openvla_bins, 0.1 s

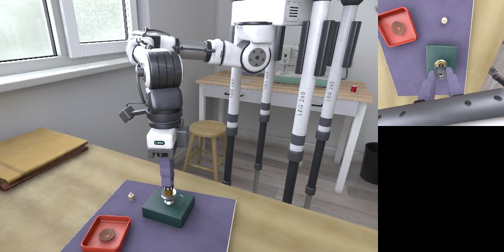R -45 108 517, 1 93 37, 10 -37 92, 22. Camera 399, 0 -92 -38

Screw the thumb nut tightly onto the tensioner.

128 128 128 129 167 144 1
